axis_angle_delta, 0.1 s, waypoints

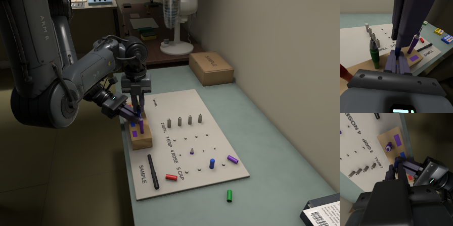R 213 -18 911, 0 0 -100, -99 14 1, 13. L 204 -11 860, 76 -55 -34, -58 -81 0, 11. Base. Camera 176 -724 1409, 17 78 -60, 98 -20 0

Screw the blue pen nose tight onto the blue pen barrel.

right position: 0.0 0.0 0.0; rotation: -0.01 0.00 -1.00 42.3; gripper: 0.7
left position: -0.1 0.1 0.0; rotation: 0.34 0.28 0.90 0.4; gripper: 0.0
base: 0.0 0.1 0.0
